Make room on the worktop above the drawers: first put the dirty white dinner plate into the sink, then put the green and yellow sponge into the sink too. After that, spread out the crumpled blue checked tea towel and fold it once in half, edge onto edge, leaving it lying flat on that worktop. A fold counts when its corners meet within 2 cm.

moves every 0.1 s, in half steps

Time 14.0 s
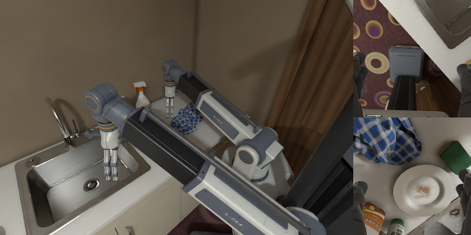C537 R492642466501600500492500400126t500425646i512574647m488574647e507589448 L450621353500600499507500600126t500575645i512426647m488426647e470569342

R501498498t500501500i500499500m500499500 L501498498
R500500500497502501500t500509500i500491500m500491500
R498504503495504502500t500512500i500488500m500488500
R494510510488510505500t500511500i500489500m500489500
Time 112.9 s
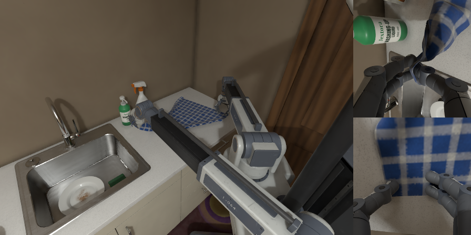C537 R582686515500600500420500560037t500472645i512527647m488527646e581624490 L438659454458574553549567445000t500507644i512498646m488498646e479614402

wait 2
Rt500505500i500495500m500496500
hold
Ri500495500m500496500
Rt500504500i500495500m500496500
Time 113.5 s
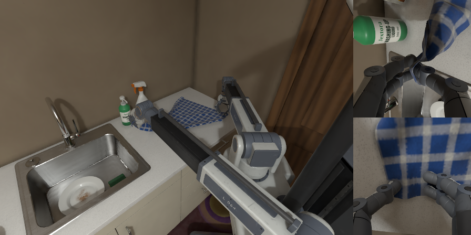C537 R582686515500600500420500560030t500476645i512523646m488523646e581624490 L438659454458574553549567445000t500507644i512498646m488498646e479614402

Rt500504500i500495500m500496500
Rt500504500i500495500m500496500
Rt500504500i500496500m500496500
Rt500504500i500496500m500496500
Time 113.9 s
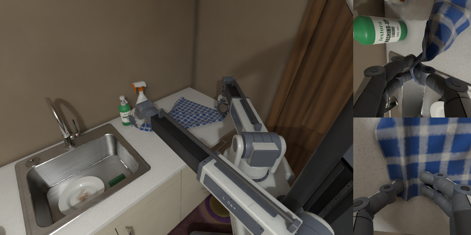C537 R582686515500600500420500560021t500480645i512518646m488519646e581625490 L438659454458574553549567445000t500507644i512498646m488498646e479614402

Ri500496500
Rt500503501i500496501m500496501
Rt500503501i500496501
Rt500503500i500495500m500496500
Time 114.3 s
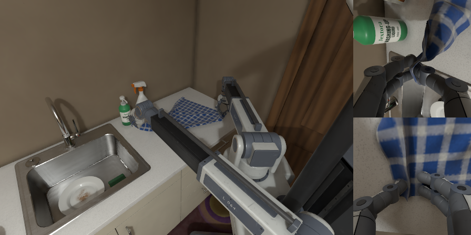C537 R582686515500600500420500560013t500485645i512514647m488515647e581624490 L438659454458574553549567445000t500507644i512498646m488498646e479614402

Rt500504500i500494500m500495500
Rt500504500i500495500m500495500
Ri500495500m500496500
Rt500504500i500495500m500496500
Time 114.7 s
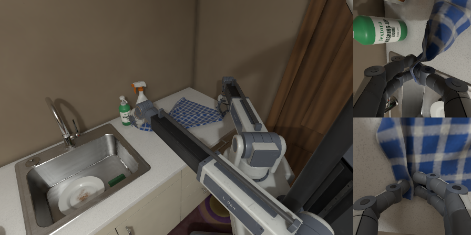C537 R582686515500600500420500560004t500488645i512509647m488510647e581624490 L438659454458574553549567445000t500507644i512498646m488498646e479614402

Rt500504500i500495500m500495500
Rt500499500i500494500m500495500
Ri500499499m500494499
Rt500500499m500493499
Rm500493499
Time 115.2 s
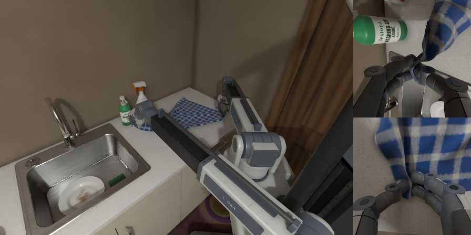C537 R582686516500600500420500560003t500487646i512508647m488507647e581624490 L438659454458574553549567445000t500507644i512498646m488498646e479614402

Rt500506498i500494498m500495498
R502504497t500518491i500484493m500487493
Rt500529483i500476487m500479487
Rt500530481i500477486m500477486
